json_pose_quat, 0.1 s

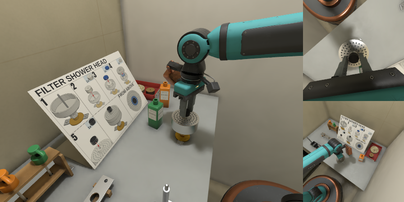R 527 -19 131, 0 0 -100, 30 95 0, 35. Camera 430 411 458, 41 -73 -56, -88 -48 -1
{"arm": {"position": [0.527, -0.019, 0.131], "rotation": [0.002, -0.152, -0.988, -0.001], "gripper": 0.035}}

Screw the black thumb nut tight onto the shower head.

{"arm": {"position": [0.527, -0.019, 0.132], "rotation": [0.001, 0.122, -0.993, 0.000]}}
